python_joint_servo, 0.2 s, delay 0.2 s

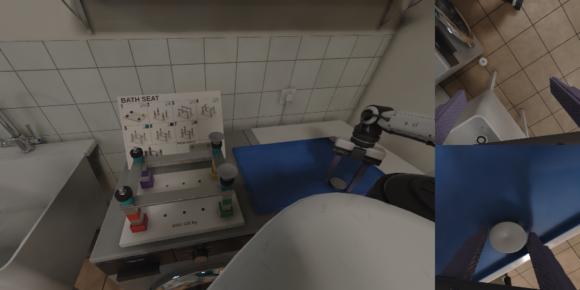R joints 87 121 -104 80 -78 83 38, 99 -672 29, -3 21 -98, -99 -14 0, 61. L joints 118 52 -90 107 -67 105 -93, 400 240 286, 0 0 -100, -48 88 0, 128. Torso joints 387. Base. Head -46 37. Camera 131 -62 520, 56 -57 -60, -72 -70 0
right.servo_j([1.522, 2.113, -1.819, 1.390, -1.355, 1.455, 0.667])
right.gripper.move(0.061)
left.servo_j([2.056, 0.911, -1.576, 1.867, -1.164, 1.837, -1.627])
left.gripper.move(0.128)
torso.move(0.387)
base.move(0.000, 0.000, 0.000)
head.move(-0.799, 0.648)

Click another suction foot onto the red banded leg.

right.servo_j([1.521, 2.113, -1.819, 1.391, -1.355, 1.454, 0.668])
right.gripper.move(0.017)
